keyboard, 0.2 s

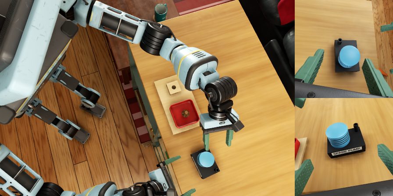R 144 876 -24, 80 49 35, 40 1 -92, 110. L 251 811 76, 12 73 -68, -98 -1 -18, 66. Camera 972, 2 96 28, 100 -2 0

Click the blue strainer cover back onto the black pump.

R> a10 r13 s4 L> d4 r11 w12
